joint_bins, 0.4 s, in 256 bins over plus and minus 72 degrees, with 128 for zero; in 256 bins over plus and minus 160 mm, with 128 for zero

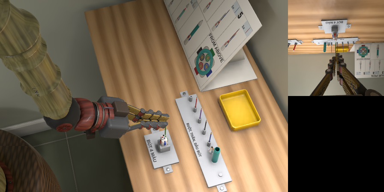R joints -37 -10 65 119 22 -50 -3, 452 218 164, 78 24 -57, -29 96 0, 1. Torso joints 266. Base. Camera 453 -320 1127, -4 54 -84, 100 2 -3

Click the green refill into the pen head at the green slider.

128 129 129 127 127 127 129 0 128 128 128 128
